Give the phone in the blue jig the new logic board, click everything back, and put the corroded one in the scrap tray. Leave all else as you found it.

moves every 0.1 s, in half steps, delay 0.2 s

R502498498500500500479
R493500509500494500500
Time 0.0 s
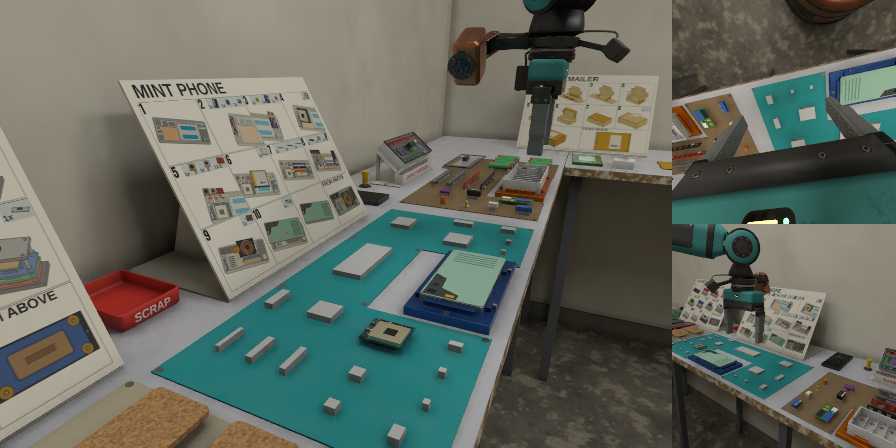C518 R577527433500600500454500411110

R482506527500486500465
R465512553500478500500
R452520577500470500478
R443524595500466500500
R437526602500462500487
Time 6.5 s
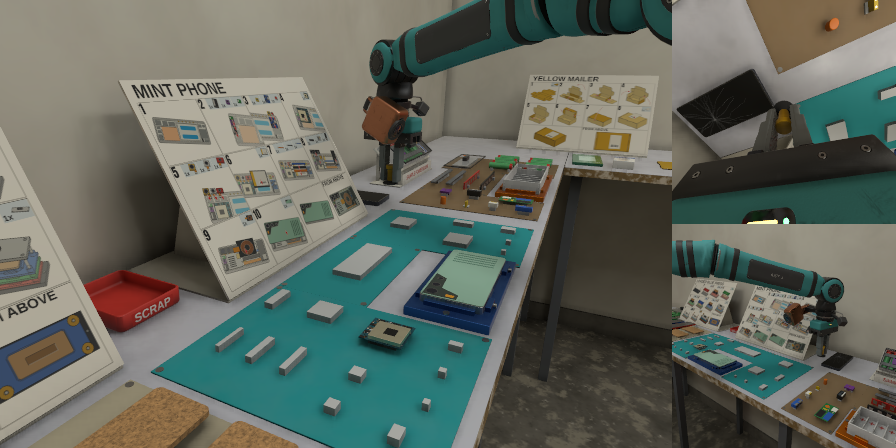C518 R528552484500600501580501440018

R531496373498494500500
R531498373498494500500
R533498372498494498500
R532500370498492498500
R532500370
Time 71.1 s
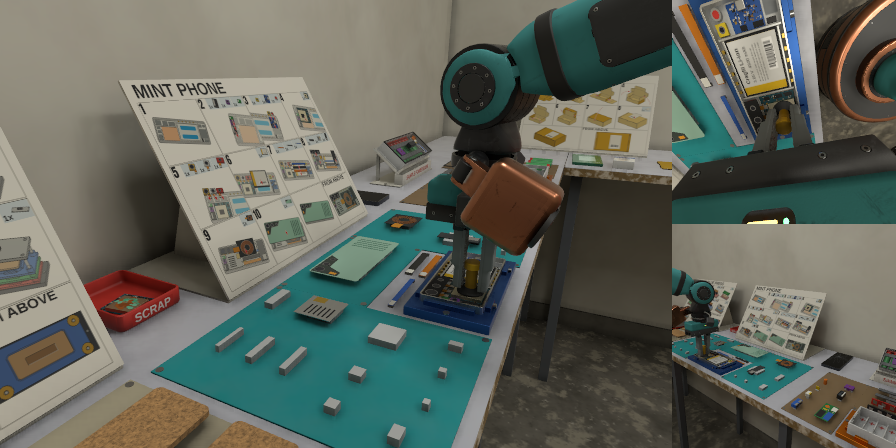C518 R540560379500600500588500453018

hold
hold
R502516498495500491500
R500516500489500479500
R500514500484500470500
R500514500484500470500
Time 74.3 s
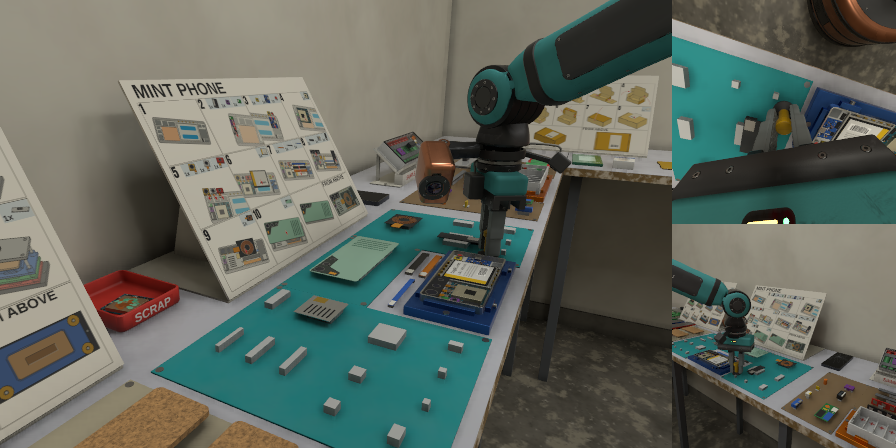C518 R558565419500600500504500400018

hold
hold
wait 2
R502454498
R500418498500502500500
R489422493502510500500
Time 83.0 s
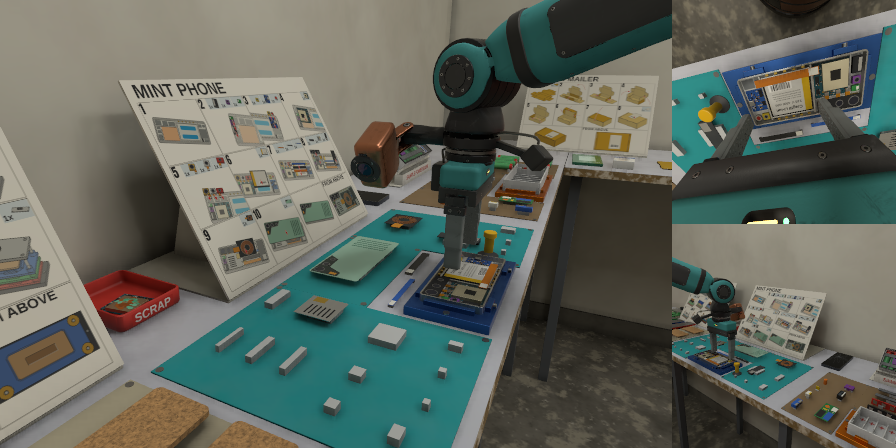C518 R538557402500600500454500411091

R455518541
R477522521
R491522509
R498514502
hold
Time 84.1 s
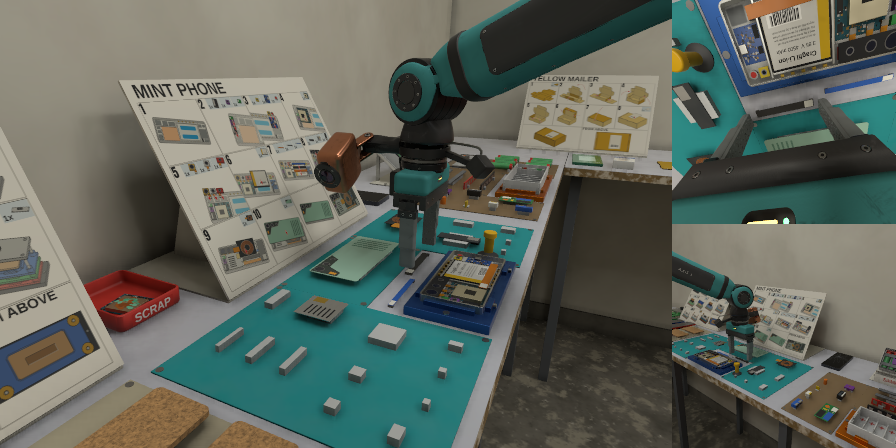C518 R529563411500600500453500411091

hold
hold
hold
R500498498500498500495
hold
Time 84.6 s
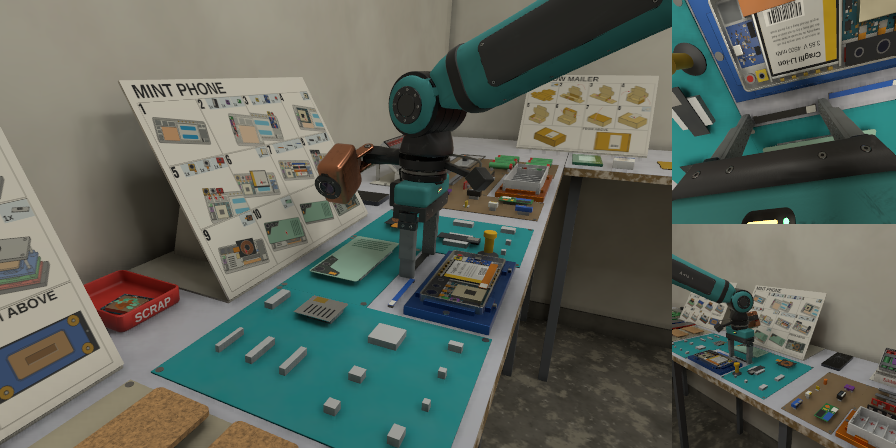C518 R529567411500600500453500411091

hold
R502496500500500500495
hold
hold
R500498498
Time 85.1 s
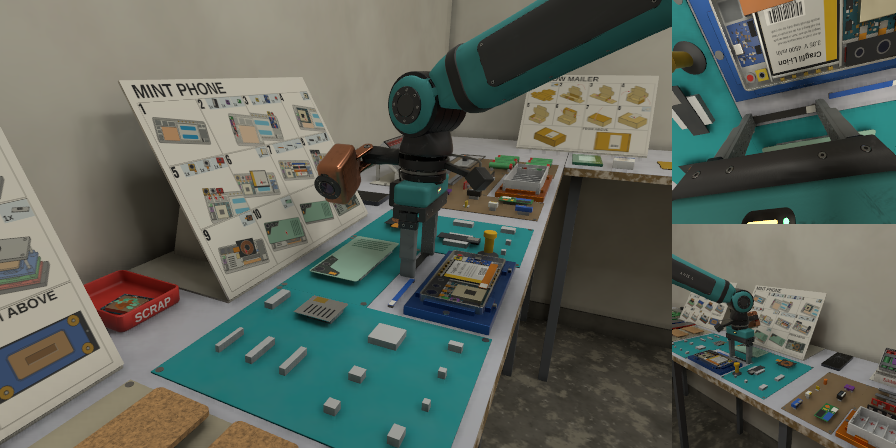C518 R529567412500600500454500411085

R500498498500500500495
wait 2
R502474498
R503454495
R512448486
R526460472
R542474454
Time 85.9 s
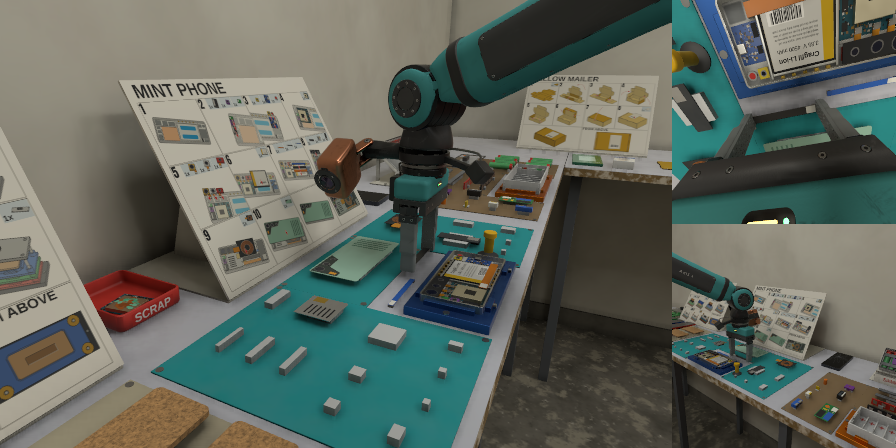C518 R529563411500600500454500411085

R556486438
R565494430
R565500430
R555508442
R538514456
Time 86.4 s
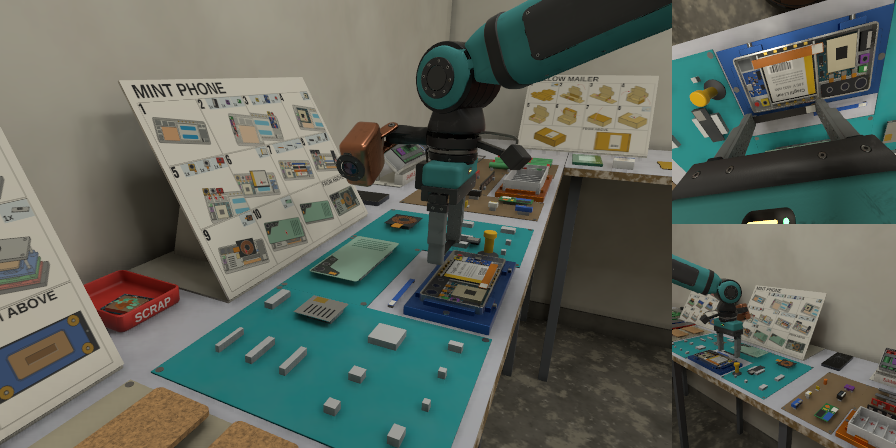C518 R538558401500600500454500411085

R523512477
hold
hold
R502498498500502500500
hold
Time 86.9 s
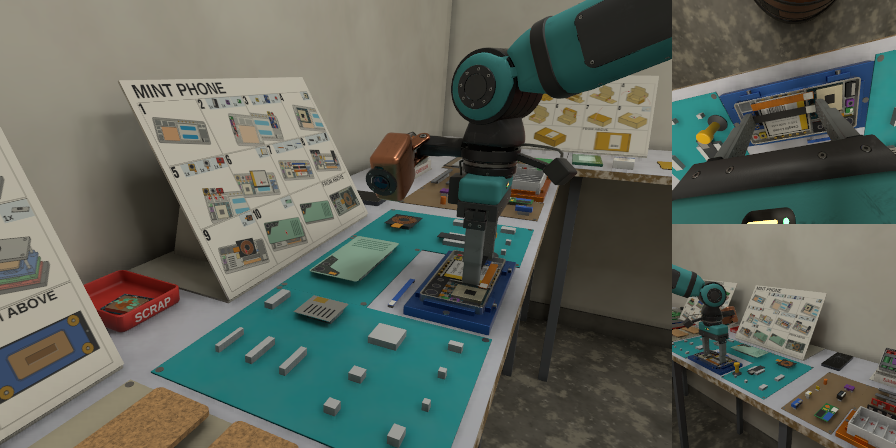C518 R546560393500600500454500411085

hold
R500500498500498500492
R502504498
R502506498
R502506498
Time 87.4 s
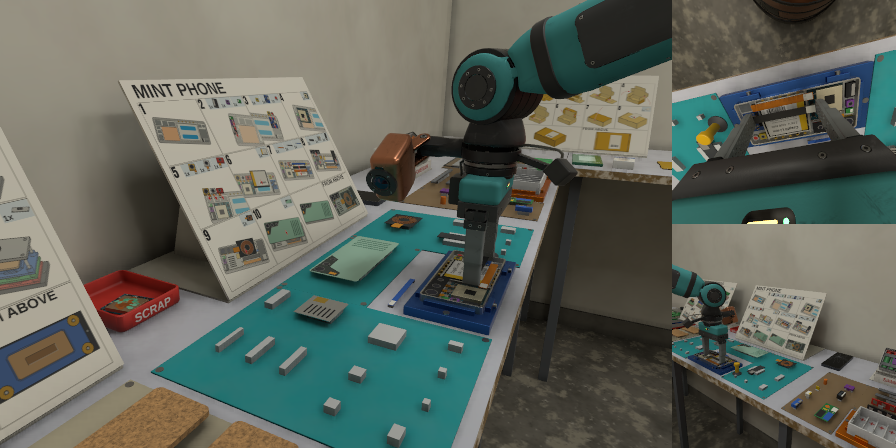C518 R546561393501600500454500411085

R500502498502500502500
R500500500502500502510
R502498500500500500505
R502498500500500500500
hold
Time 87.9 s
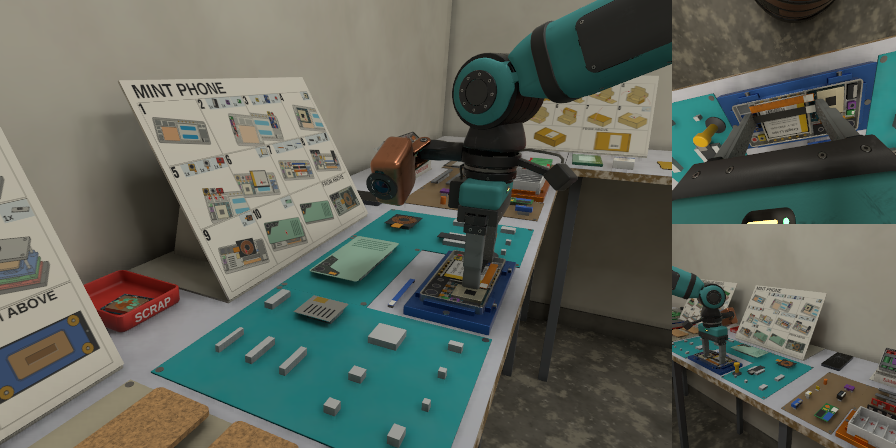C518 R546562393500600500454500411094

R502498498
R502492498
R502486498
R502486498
hold
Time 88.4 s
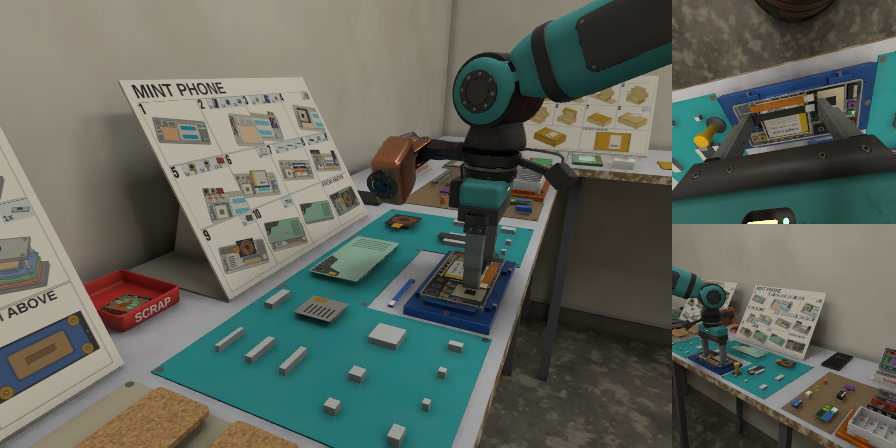C518 R546561393500600500454500411090

hold
hold
R500500500500500500482
R500502500
R500504500
R500508500
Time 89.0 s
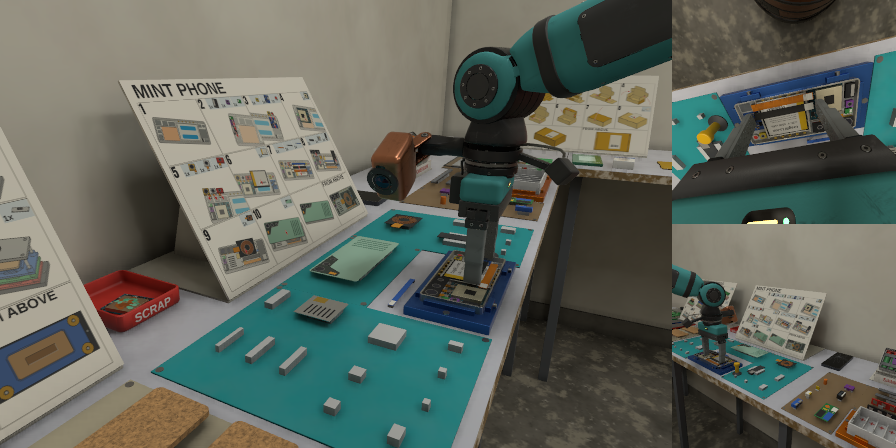C518 R546560393500600500454500411073

R502514498
R502518498
R502518498
hold
hold
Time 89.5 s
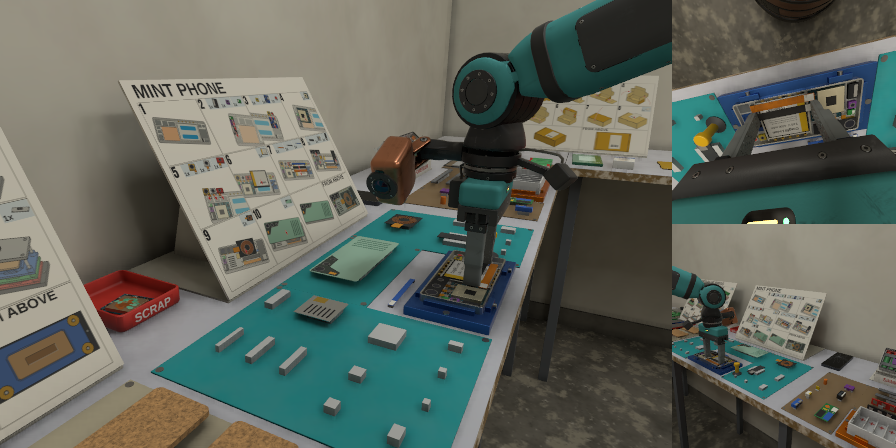C518 R546562393500600500454500411072

R502502498
R500488498500500500516
R485478494
R466470489500500500509
R437474483
R416482479500502500500
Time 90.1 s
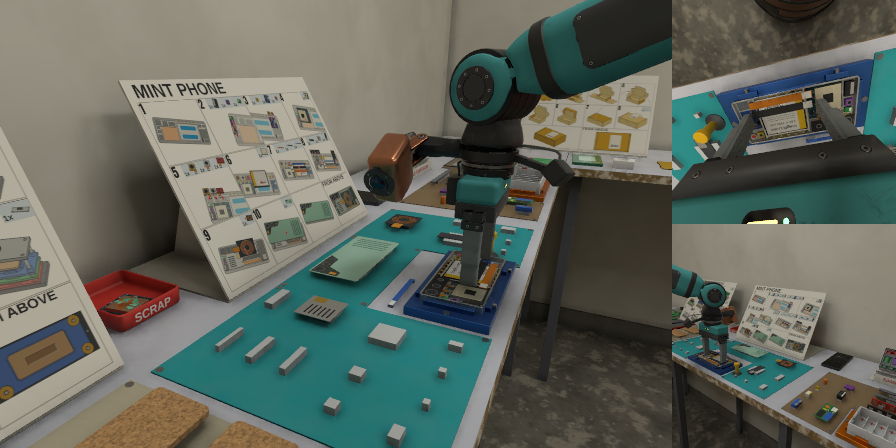C518 R544560393500600500454500411091

R406494477
R406500477
R422510478
R443518484
R468524490
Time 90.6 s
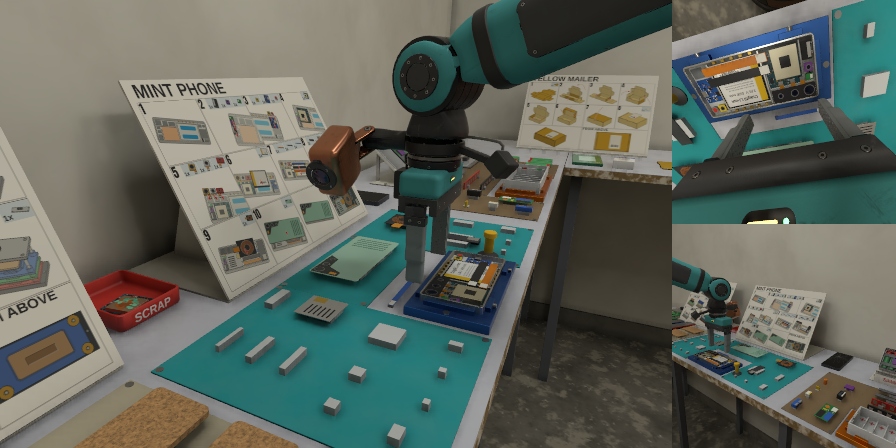C518 R526558389501600500454500411091

R487522496
R498514498
hold
hold
hold
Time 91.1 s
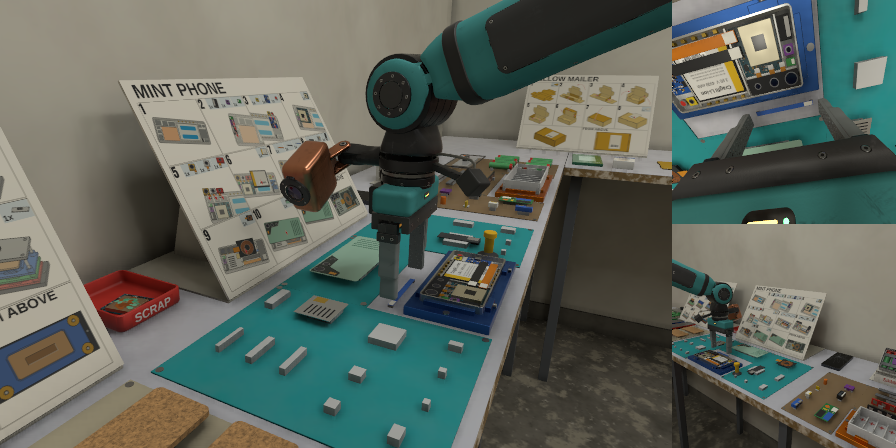C518 R520562387500600500454500411091

R502510500
R502520500500498500500
R502522500
R502516498
R502508498
hold
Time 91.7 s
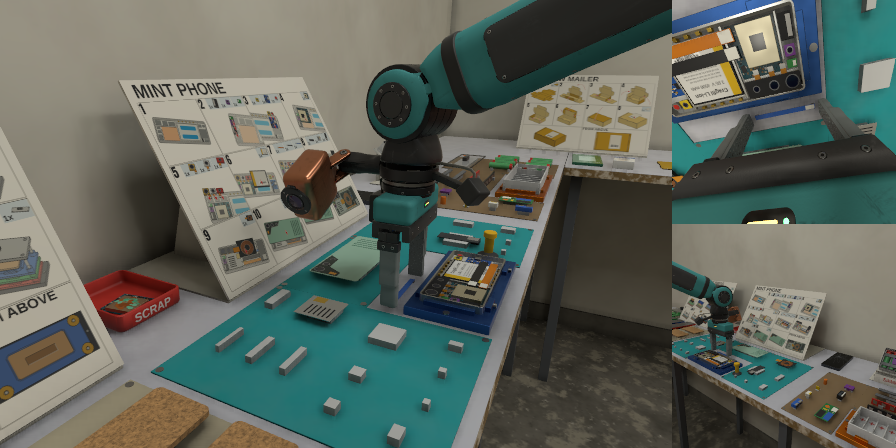C518 R520565387500600500454500411091

hold
R502498500500500500495
hold
R502498500500500500495
hold
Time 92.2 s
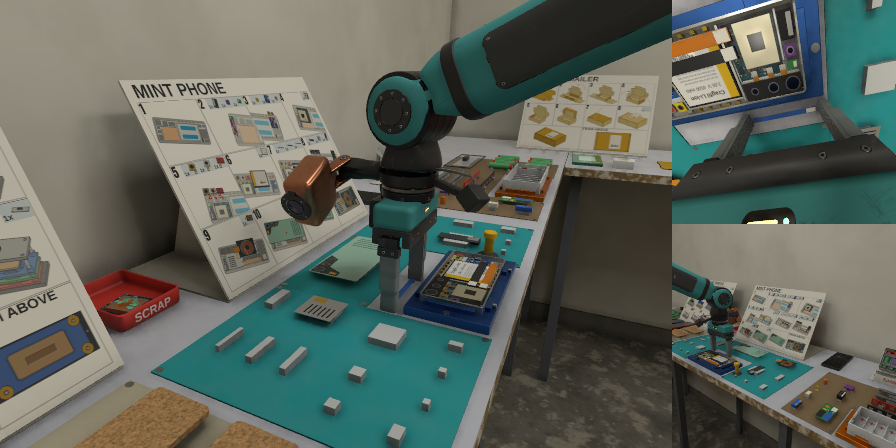C518 R520567387500600500454500411086

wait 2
R500474498500500500495
R504452499
R523446507
R551458515
R584478527
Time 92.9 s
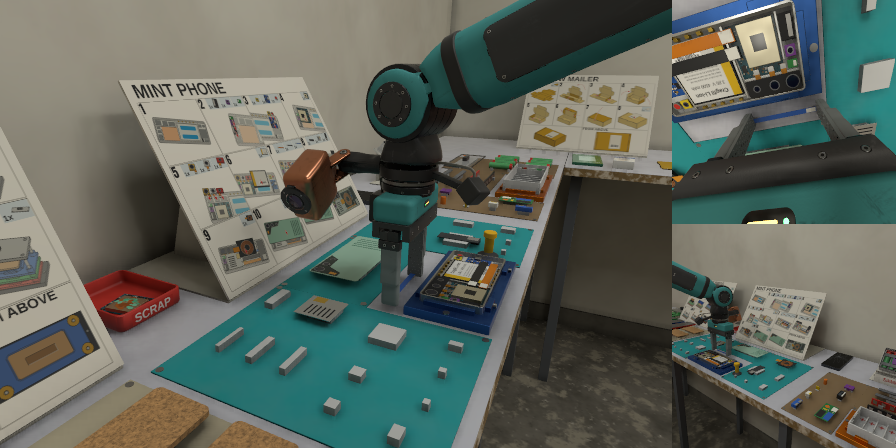C518 R520563387501600500454500411085

R606490536500502500500
R600502535
R578508525
R544512514
R521508505
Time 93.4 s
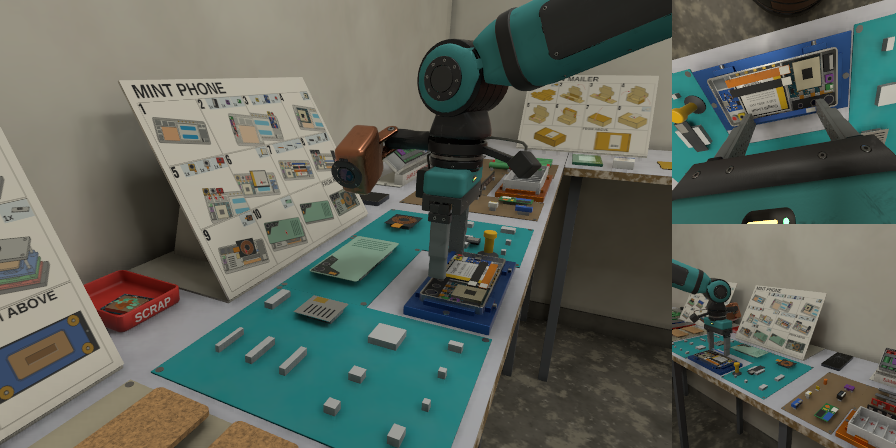C518 R539559393499600499454499411085

hold
hold
hold
R502502498500500500492
R502506498
R502508498
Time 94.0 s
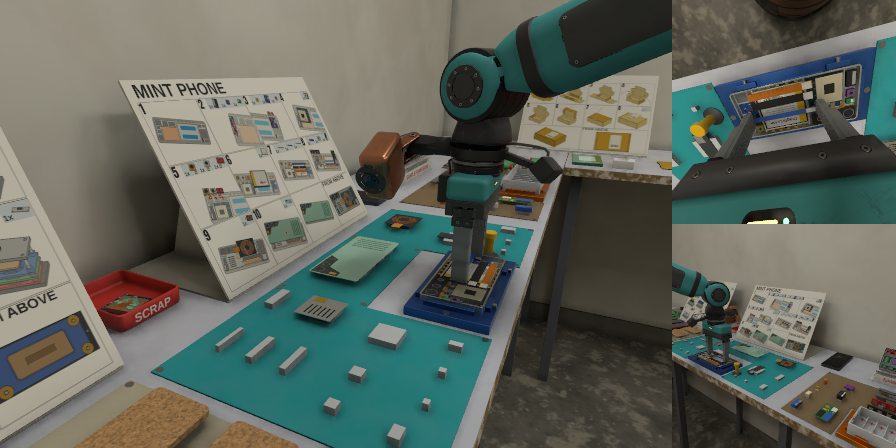C518 R543560395500600500454500411085

R502506498
hold
R502500498502500502510
R500500500502500502505
hold
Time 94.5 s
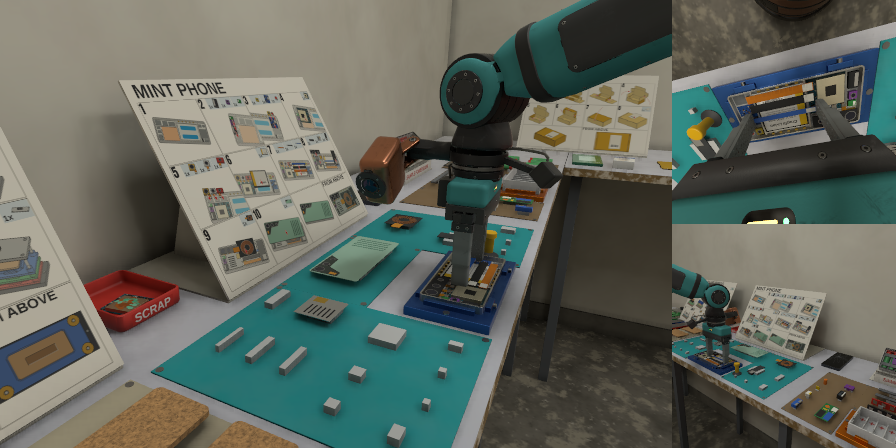C518 R543562395500600500454500411085

R500500500500500500500
hold
R502500498
R502498498
R502492498
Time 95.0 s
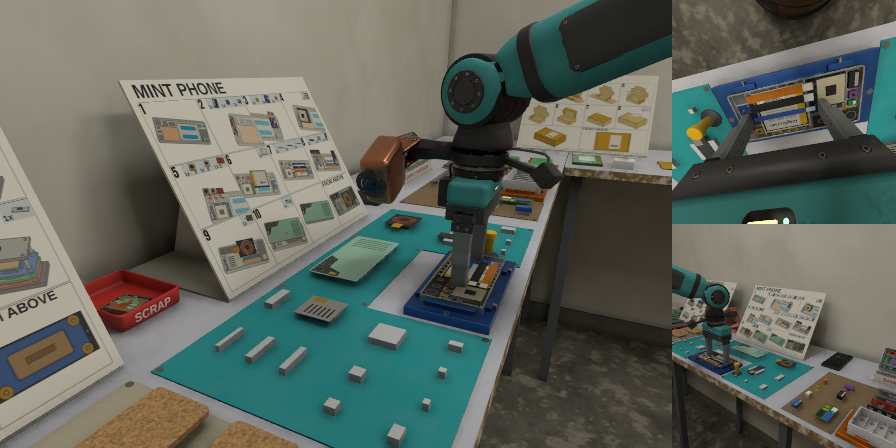C518 R543562395500600500454500411090

R502486498
hold
hold
hold
hold
R500498500500500500482
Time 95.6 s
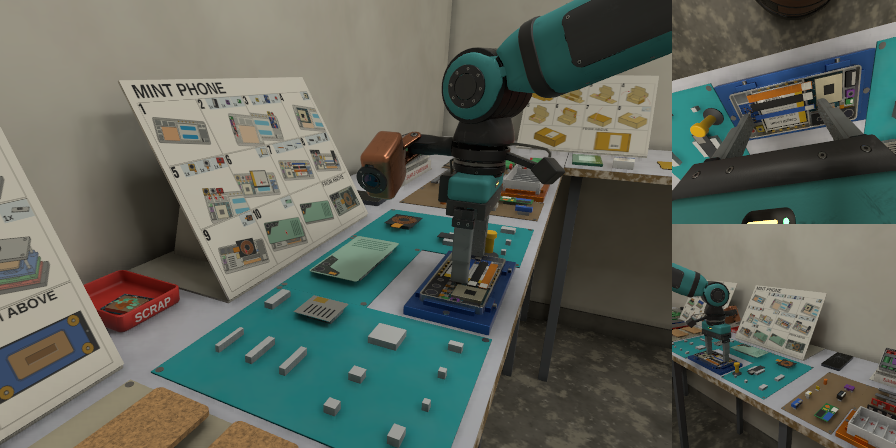C518 R543560395500600500454500411090

R500500500
R500504500
R502508498
R502514498
R502518498
R502518498
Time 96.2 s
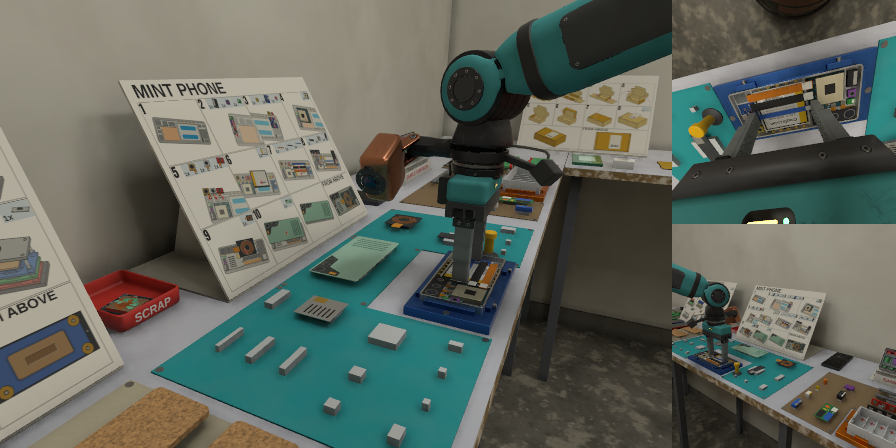C518 R543562395500600500454500411072

hold
hold
R502502498
R502488502500498500474
R510464511500492500500
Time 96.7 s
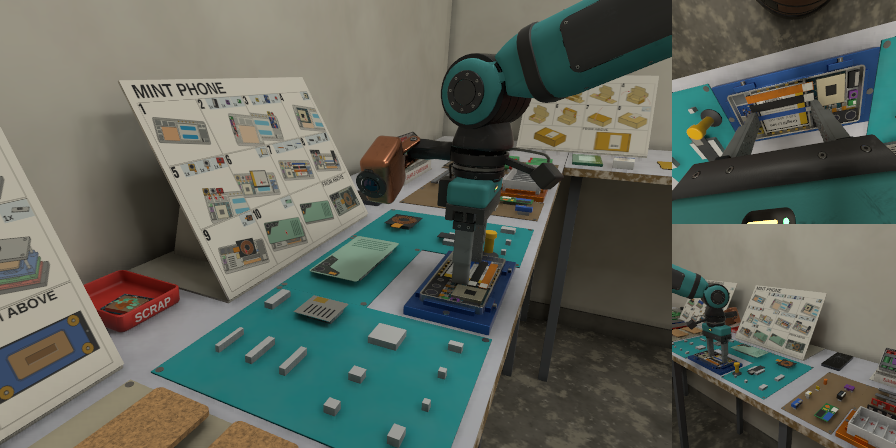C518 R543562395500600500454500411072

R517444524500482500476
R528448543500472500500
R534468558500466500500
R540488569500462500500
R542496571500462500500
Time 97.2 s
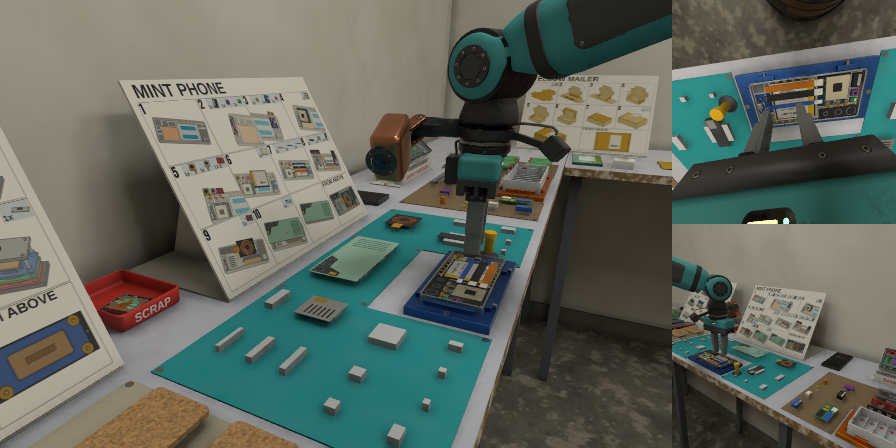C518 R547554401500600500467500405033

R544500569500462498500
R541502565502462498500
R534504554502466498500
R526502539502472500500
R515500522500482500500
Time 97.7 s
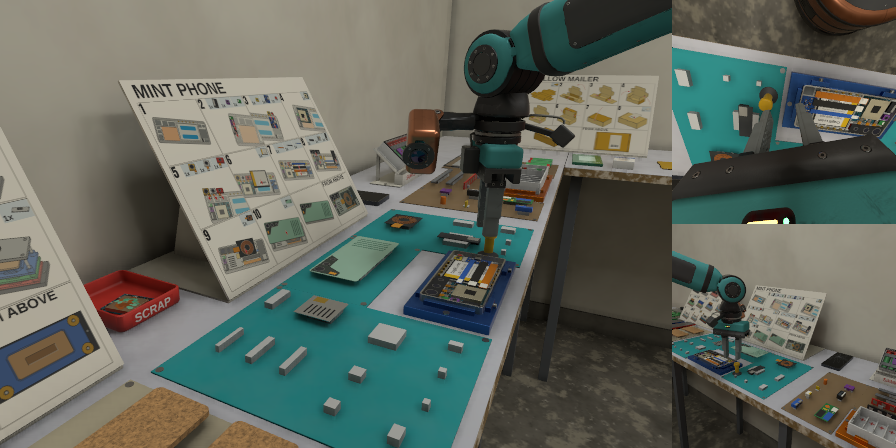C518 R556554416500600500496500400033

hold
hold
hold
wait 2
R502514498
R504532499
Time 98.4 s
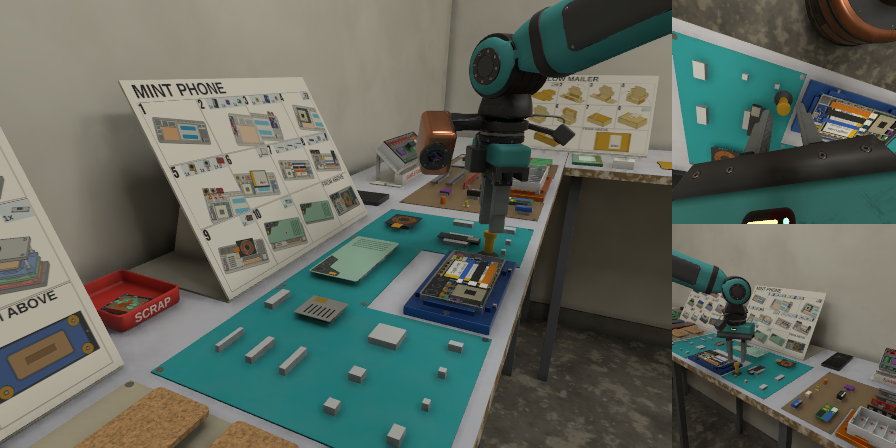C518 R558555419500600500504500400033

R504546499
R502548498
R502536498
R502522498
R502510498
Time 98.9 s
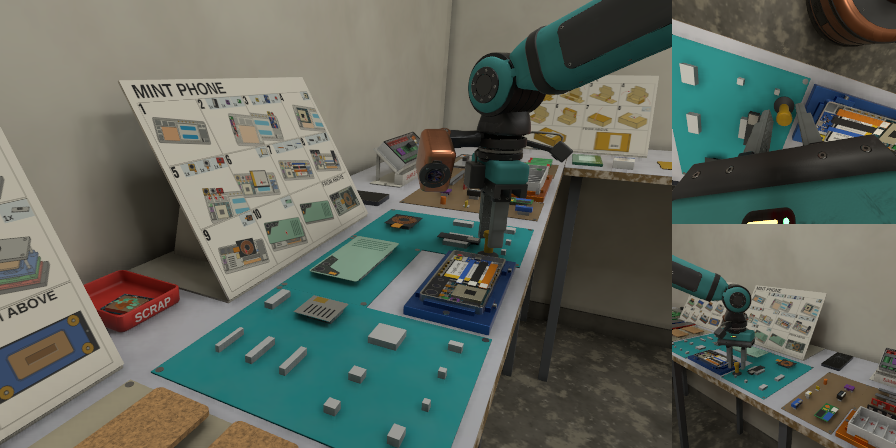C518 R558562420500600500504500400033

hold
hold
R500496498500500500476
hold
hold
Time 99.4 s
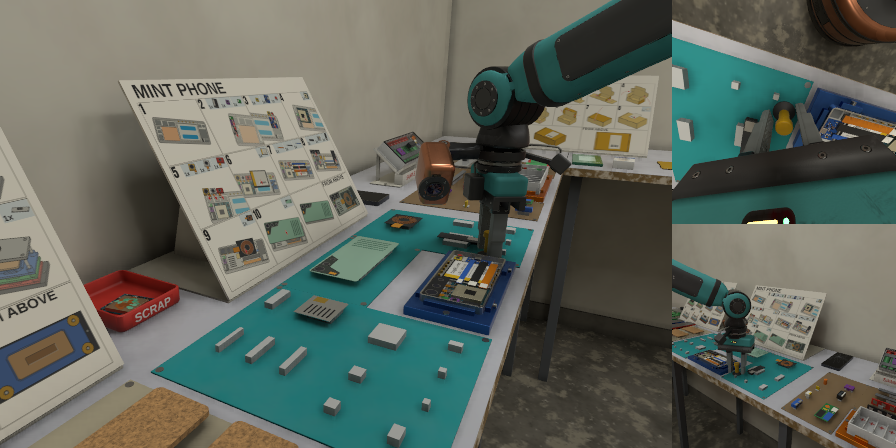C518 R558565419500600500504500400033

hold
hold
R502498498
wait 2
R502490498
R500478500502496500500
R497450505502482500500
R490428514500464500500
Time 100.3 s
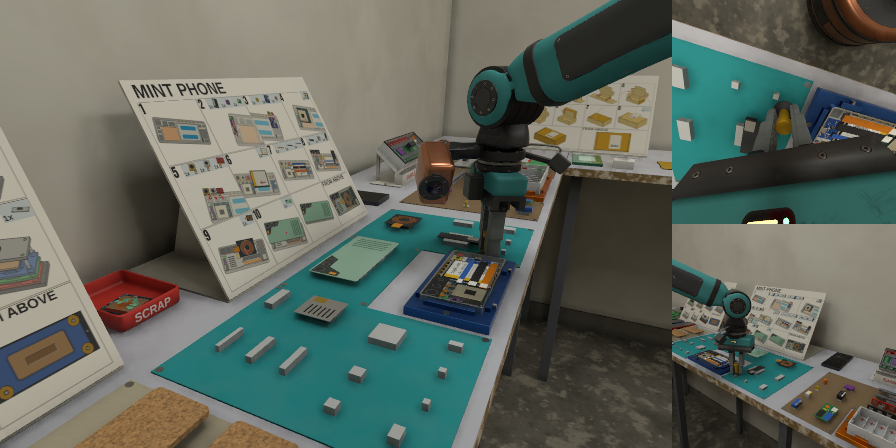C518 R558565419500600500504500400018

R483444525500446500500
R475470538500432500500
R472490542500426500500
R472496544500422500500
R474498542500422500500
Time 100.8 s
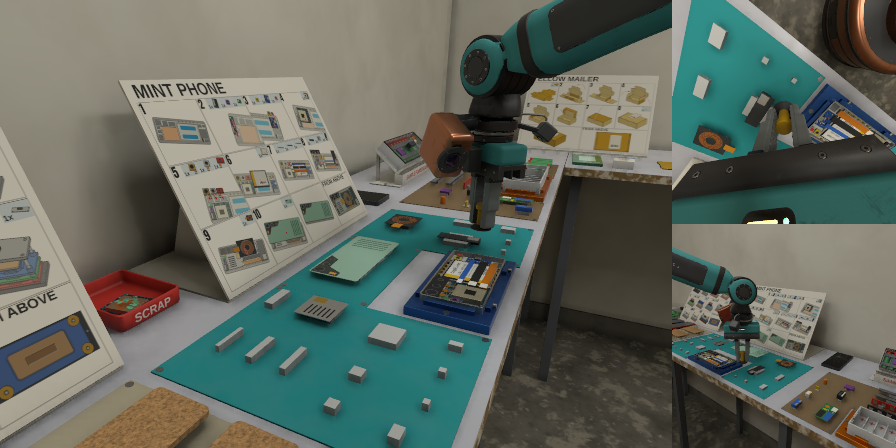C518 R554555426500600500544500410018

R473502540500424500500
R478508533500432498500
R483512525500444498500
R491508511500466500500
R496504503502484500500
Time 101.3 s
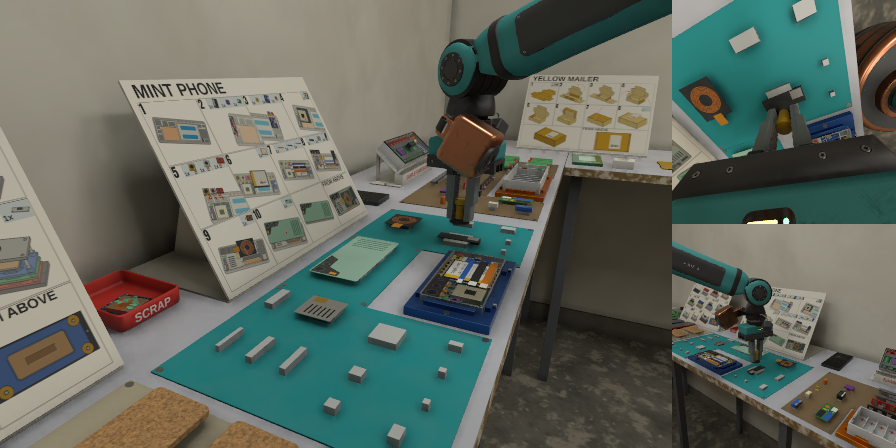C518 R549556434500600500584500446018

hold
hold
hold
R500512498500498500500
R500524498
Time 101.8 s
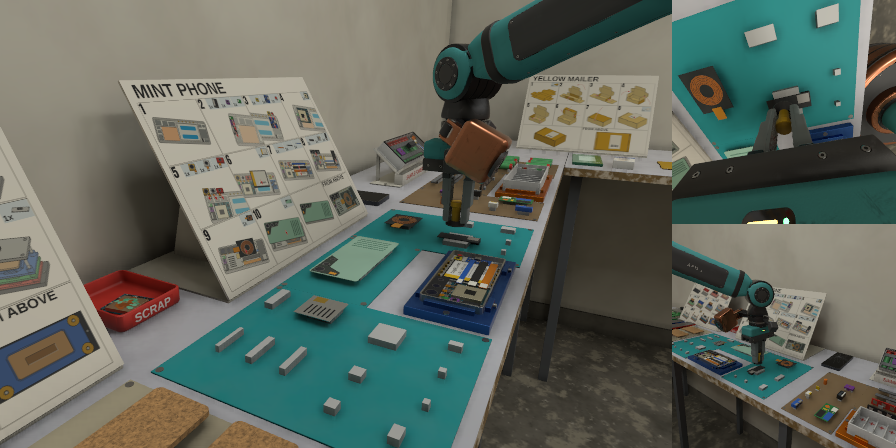C518 R548557435500600500588500453018

R500528498
R500520498
R500514498
R500510498
R502506498
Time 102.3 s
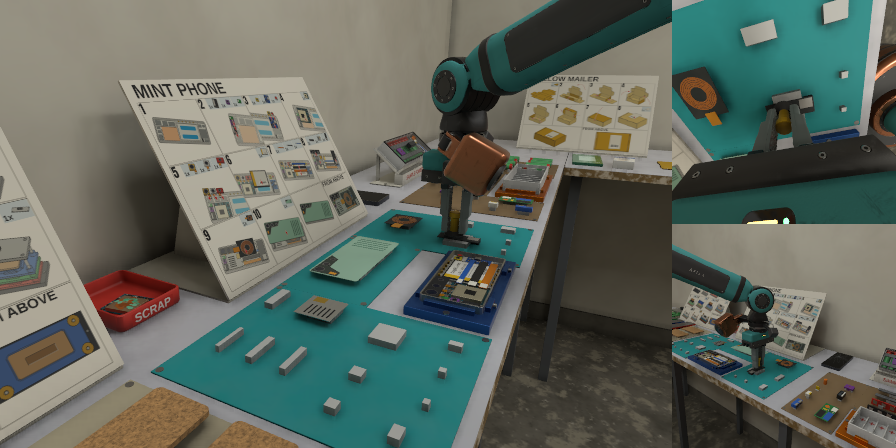C518 R548562435501600500588500453018

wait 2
R502492498
R501478494
R501458478
R500446458
R500456427
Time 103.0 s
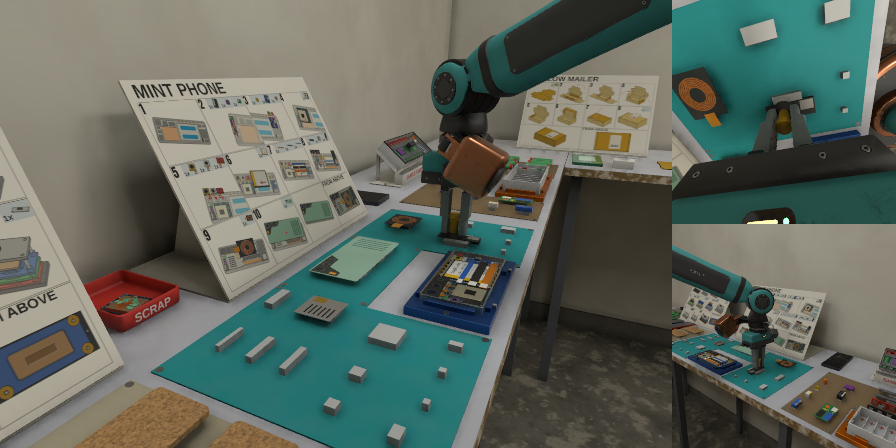C518 R548562435501600500588500453018

R501474405
R501490393
R501500393
R500510411
R501516433
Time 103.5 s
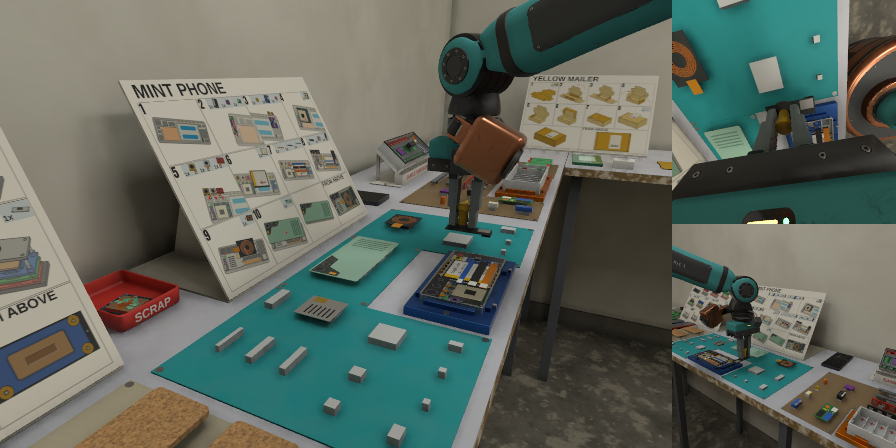C518 R548554420501600501588500453018

R501512462
hold
hold
hold
R500506498
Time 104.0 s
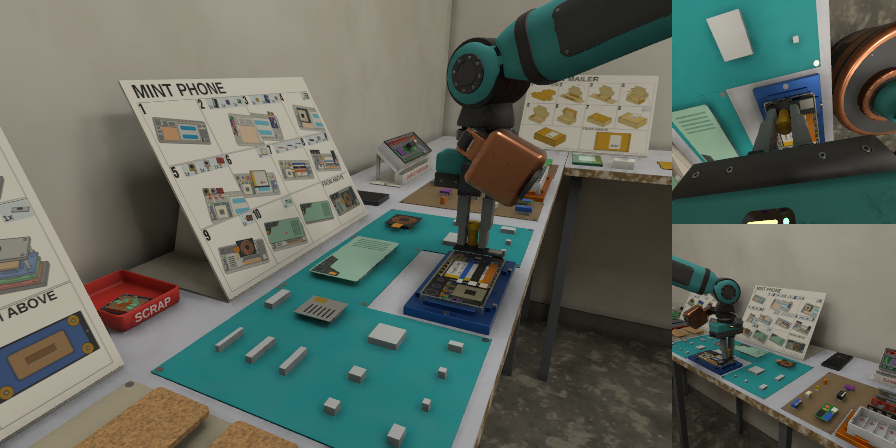C518 R547557407501600501588500453018

R500512498
R500514498
R502510498
R502510498
R502510498
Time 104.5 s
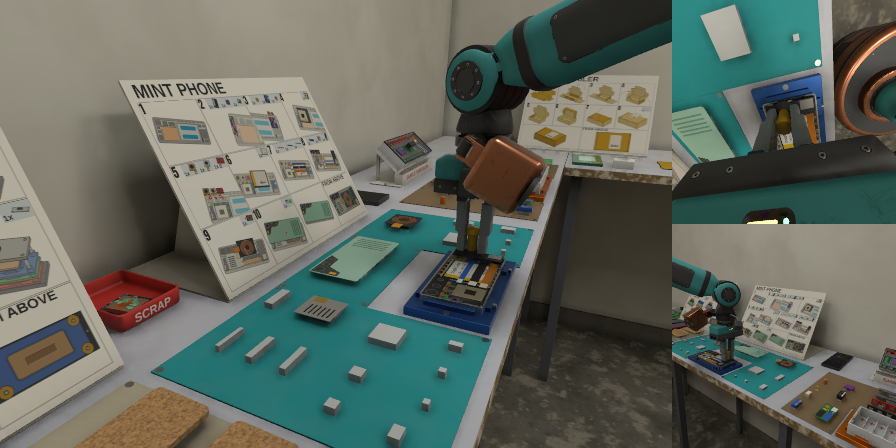C518 R547559406501600500588500453018

R502514498
R502518498
R502520498
hold
hold
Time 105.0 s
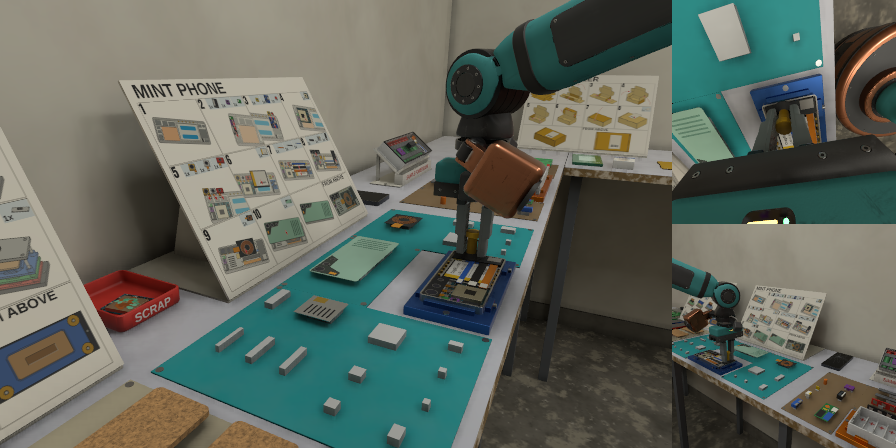C518 R547560406500600501588500453018

R502516498504500512500
R502516498511500521500
R504514497514500528500
R504514497514500528500
R504516497509500521500
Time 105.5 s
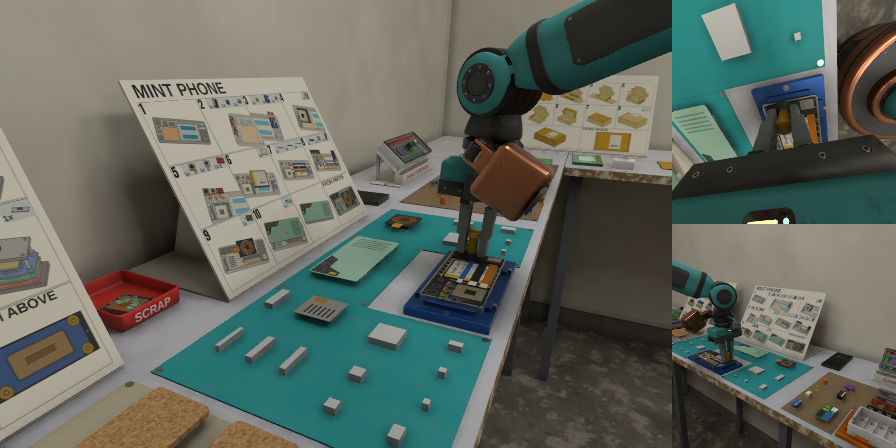C518 R547560406493600505588509454018

hold
hold
hold
R502502498
R499488496
R484474488500500498500
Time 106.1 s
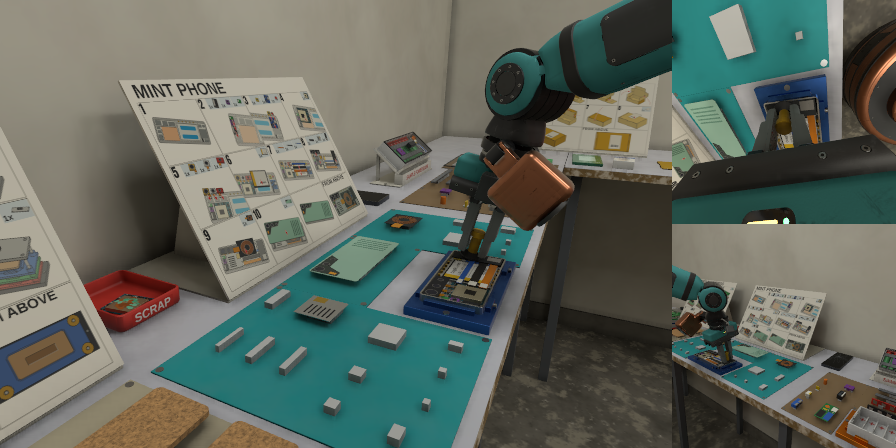C518 R547559406482598510586521454018

R464464475497500496500
R436468458497500492500
R414476445495500493500
R402484435495500491500
R398488433495500493500
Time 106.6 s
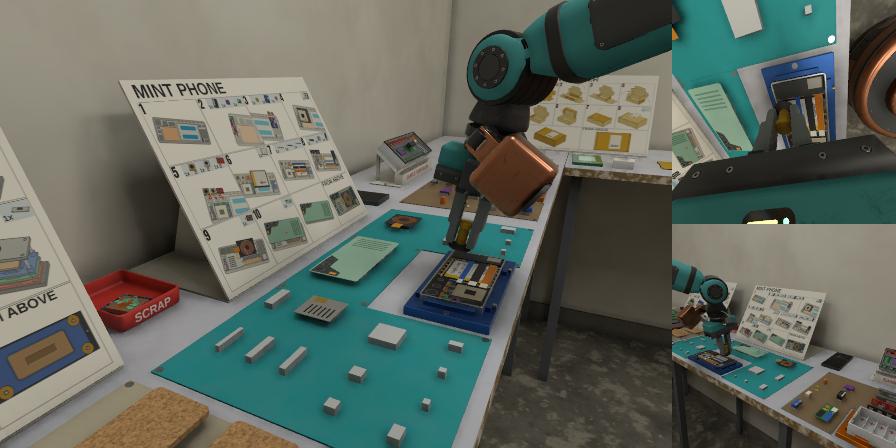C518 R540555402485598508587517454018

R398492431495498493500
R398496433495498493500
R398500433493498491500
R398504433493500491500
R398508433493500491500
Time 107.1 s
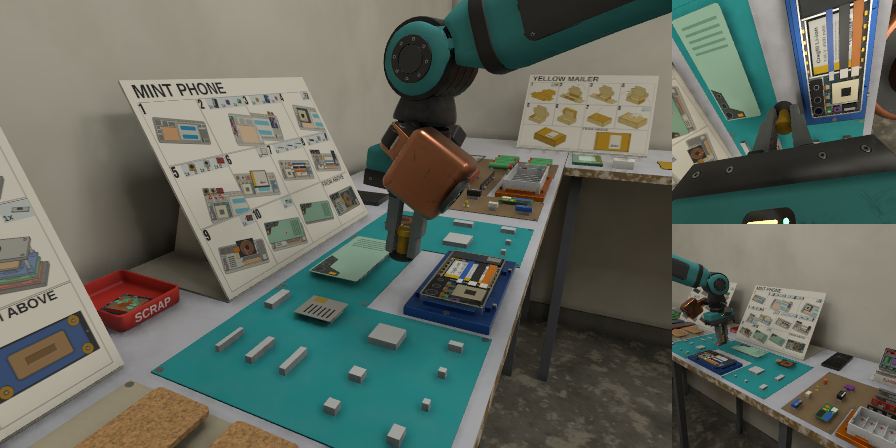C518 R517553388492600505588509454018

R402510435495500493500
R420514447495500495500
R442518460495500495500
R469512478
R486506490
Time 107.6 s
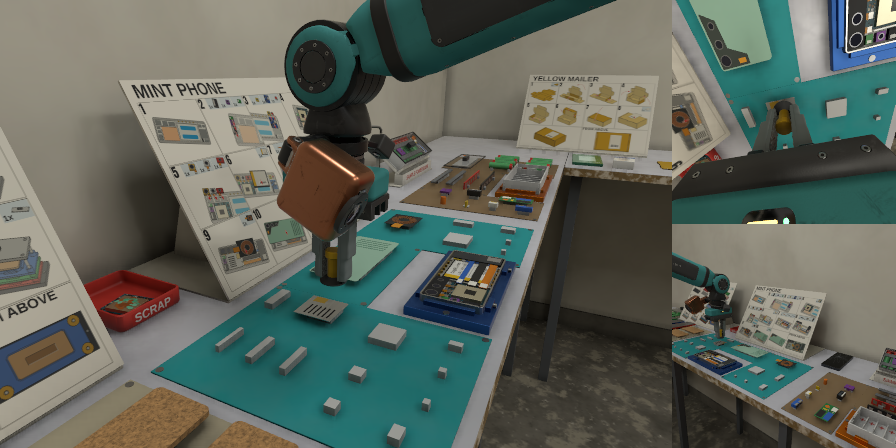C518 R495556374499600501588501453018

hold
hold
hold
R500512500
R500524500
R500528500500498500500
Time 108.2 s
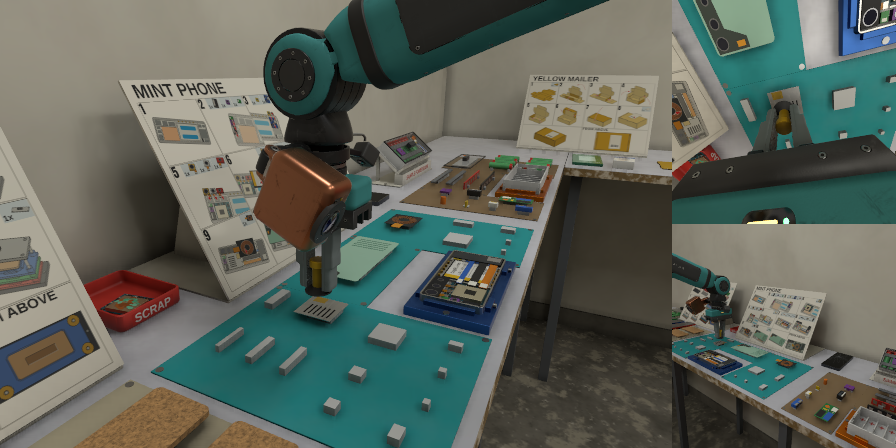C518 R493557373500600500588500453018

R502520500
R502514500
R502510500
R502508500
hold
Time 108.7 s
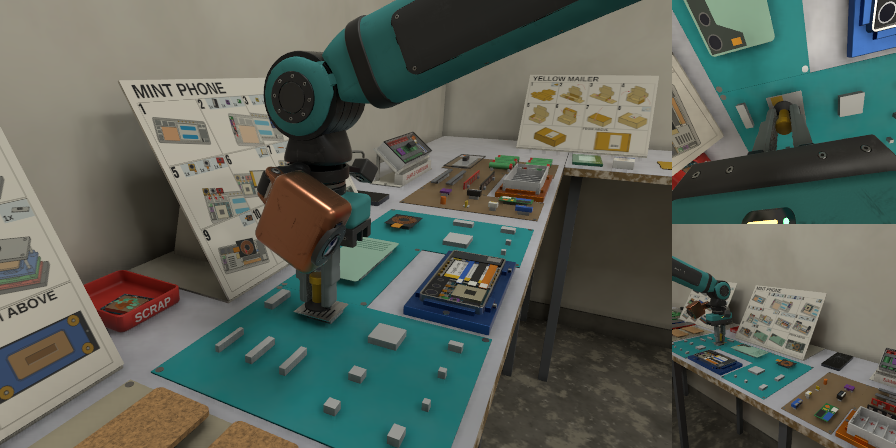C518 R493563373500600500589500454018

hold
R502492500
R506478499
R525458503
R549446507
R583452515
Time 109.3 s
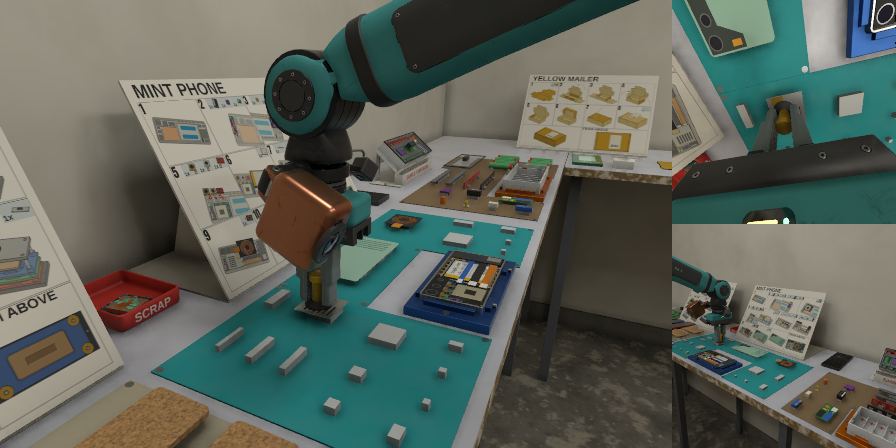C518 R494560373500600500589500454018

R610470519
R624486523
R630494522
R630502522
R626508521
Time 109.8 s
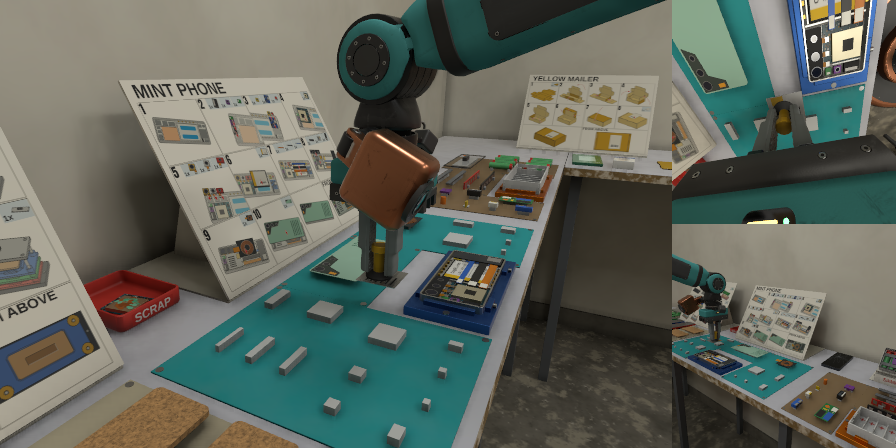C518 R514554377499600500589501454018

R603518518
R577524514
R544520508
hold
hold
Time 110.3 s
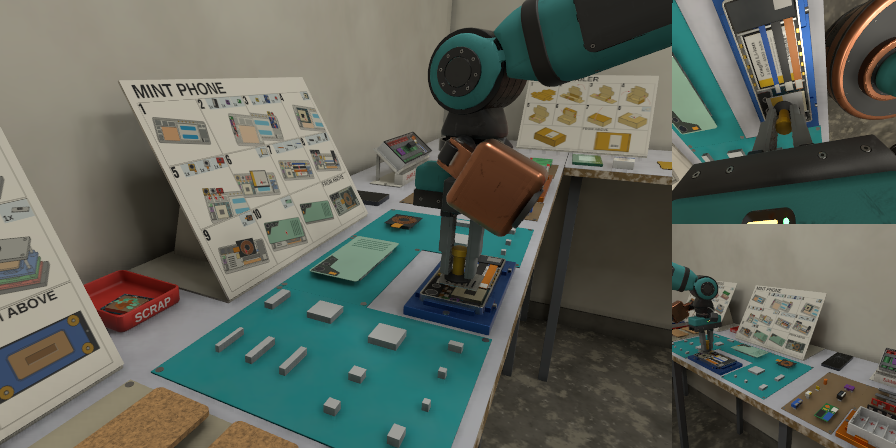C518 R537557381500600500589500454018

hold
R502504498
R504512497
R504516497
R502516500
R502514500
